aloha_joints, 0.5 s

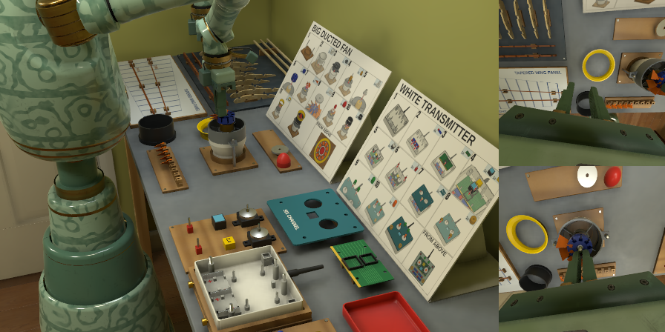R joints 107 13 -130 110 -104 60 -110, 367 -66 141, 0 -1 -100, 9 -100 1, 5. L joints 91 40 -102 115 111 -94 91, 392 150 195, 0 -1 -100, -24 -97 1, 28. Torso joints 445. Base. Camera 1 -1579 859, 24 84 -49, 95 -29 -3
[1.593, 0.694, -1.778, 2.014, 1.941, -1.638, 1.587, 0.26, 1.864, 0.218, -2.277, 1.912, -1.819, 1.045, -1.915, 0.05, 0.445, 0.000, 0.000, 0.000]

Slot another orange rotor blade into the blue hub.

[1.593, 0.693, -1.778, 2.014, 1.941, -1.638, 1.587, 0.26, 1.812, 0.235, -2.217, 1.890, -1.866, 1.111, -1.290, 0.05, 0.445, 0.000, 0.000, 0.000]
